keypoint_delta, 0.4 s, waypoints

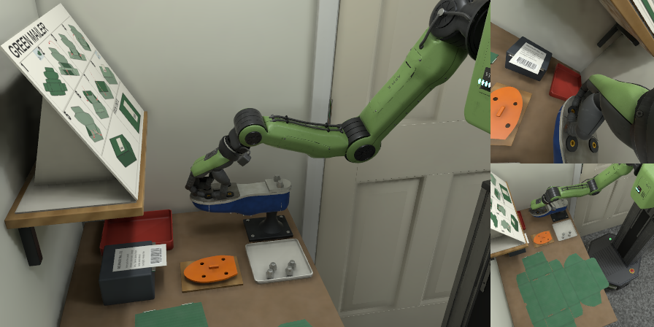R -92 578 920, 1 100 7, -99 0 14, 7, tips 17 30 107, 18 62 108, 6 44 72, -10 40 64. Base. Camera 1494, 0 46 89, 100 0 0

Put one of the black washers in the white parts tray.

R500485500493501501507501500t500505497i501493497m500500495r500500495 B500500500
